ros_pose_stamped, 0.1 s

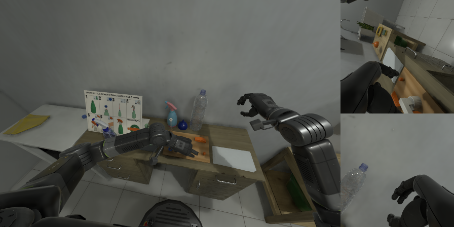R 493 -272 349, 57 11 -82, 80 14 58, 28, tips 15 25 124, 24 68 126, 6 68 125, -10 40 66, -22 39 60. L 375 -34 129, 41 -11 -91, 28 96 1, 96, tips 15 10 124, 23 -99 126, 7 -104 126, -10 -40 66, -21 -39 59. Base. Head 7 44. Camera 79 -3 688, 71 9 -70, 12 -99 -1
right_pose: {position: {x: 0.4935, y: -0.2723, z: 0.3491}, orientation: {x: 0.614, y: 0.729, z: 0.235, w: 0.192}}
right_gripper: {position: 0.0281}
right_thumb: {thumb_x: 0.0150, thumb_y: 0.0251, thumb_z: 0.1241}
right_index: {index_x: 0.0238, index_y: 0.0684, index_z: 0.1256}
right_middle: {middle_x: 0.0059, middle_y: 0.0681, middle_z: 0.1251}
right_ring: {ring_x: -0.0098, ring_y: 0.0405, ring_z: 0.0658}
right_little: {little_x: -0.0216, little_y: 0.0390, little_z: 0.0596}
left_pose: {position: {x: 0.3752, y: -0.0341, z: 0.1292}, orientation: {x: 0.141, y: 0.966, z: -0.028, w: 0.215}}
left_gripper: {position: 0.0959}
left_thumb: {thumb_x: 0.0147, thumb_y: 0.0095, thumb_z: 0.1238}
left_index: {index_x: 0.0234, index_y: -0.0991, index_z: 0.1264}
left_middle: {middle_x: 0.0066, middle_y: -0.1036, middle_z: 0.1255}
left_ring: {ring_x: -0.0099, ring_y: -0.0400, ring_z: 0.0659}
left_little: {little_x: -0.0214, little_y: -0.0387, little_z: 0.0593}
base: {forward: 0.0000, left: 0.0000, turn_left: 0.000}
head: {pan: 0.121, tilt: 0.762}

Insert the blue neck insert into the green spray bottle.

right_pose: {position: {x: 0.4932, y: -0.2634, z: 0.3517}, orientation: {x: 0.612, y: 0.730, z: 0.233, w: 0.195}}
right_thumb: {thumb_x: 0.0148, thumb_y: 0.0256, thumb_z: 0.1249}
right_index: {index_x: 0.0235, index_y: 0.0692, index_z: 0.1257}
right_middle: {middle_x: 0.0059, middle_y: 0.0689, middle_z: 0.1250}
right_ring: {ring_x: -0.0098, ring_y: 0.0405, ring_z: 0.0659}
right_little: {little_x: -0.0205, little_y: 0.0388, little_z: 0.0594}
left_pose: {position: {x: 0.3751, y: -0.0270, z: 0.1295}, orientation: {x: 0.139, y: 0.966, z: -0.032, w: 0.216}}
left_gripper: {position: 0.0960}
left_thumb: {thumb_x: 0.0148, thumb_y: 0.0097, thumb_z: 0.1244}
left_index: {index_x: 0.0238, index_y: -0.1027, index_z: 0.1257}
left_middle: {middle_x: 0.0066, middle_y: -0.1032, middle_z: 0.1254}
left_ring: {ring_x: -0.0100, ring_y: -0.0399, ring_z: 0.0656}
left_little: {little_x: -0.0211, little_y: -0.0387, little_z: 0.0589}
base: {forward: -0.0018, left: 0.0348, turn_left: 0.009}
